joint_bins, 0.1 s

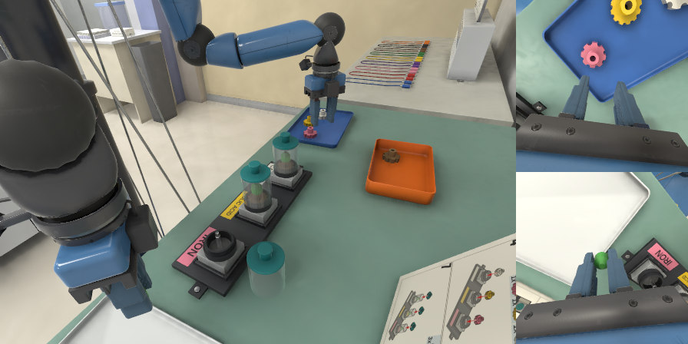R joints 14 -10 118 0 -108 -56, 356 -284 111, 0 1 -100, -66 75 0, 20. L joints 18 4 95 0 -99 -68, 444 334 67, 1 0 -100, 77 64 0, 38. Torso joints 831. Base. Camera 574 -387 403, -35 74 -58, 92 39 -7

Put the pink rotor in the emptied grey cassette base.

128 128 128 128 128 128 0 132 122 135 128 127 124 102 128 128 128 128
